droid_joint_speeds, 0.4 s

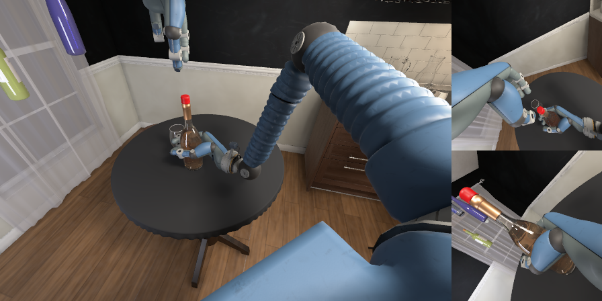R joints 105 26 11 106 -48 74 74, 744 -184 110, 42 90 -8, 91 -42 -1, 21, tips 26 50 195, 37 108 197, 8 85 197, -22 96 193. L joints 127 -6 76 62 105 65 -135, 715 -237 453, 0 0 -100, -91 41 0, 60, tips 27 -32 197, 42 -118 199, 11 -118 199, -19 -64 106. Torso joints 331. Camera 98 -47 616, 67 -38 -64, -50 -87 0

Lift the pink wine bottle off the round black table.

[0.30, 0.03, -0.06, 0.21, 0.04, -0.09, 0.00, 0.97, 0.000, 0.000, 0.000, 0.000, 0.000, 0.000, 0.000, 0.000, 0.000, 0.000, 0.000, 0.000, 0.01, 0.02, 0.00, 0.04, -0.01, -0.02, 0.00, 0.61, 0.000, 0.000, 0.000, 0.000, 0.000, 0.000, 0.000, 0.000, 0.000, 0.000, 0.000, 0.000, -0.002]
